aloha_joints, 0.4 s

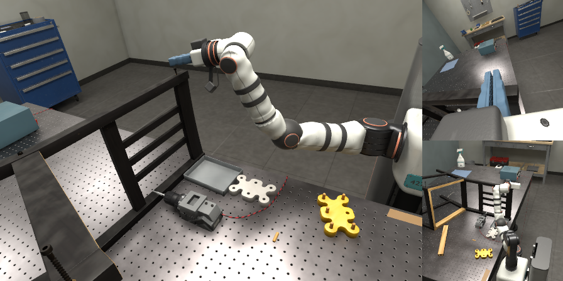R joints 99 51 59 -35 -77 11, 256 -705 369, 10 -97 -21, -99 -9 -5, 3. Torso joints 509. Camera 876 -182 627, -68 -47 -56, -51 86 -10
[1.732, 0.897, 1.033, -0.606, -1.347, 0.190, 0.03, 0.509]

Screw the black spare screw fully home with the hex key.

[1.945, 0.761, 0.480, -1.299, -1.267, 0.654, 0.00, 0.509]
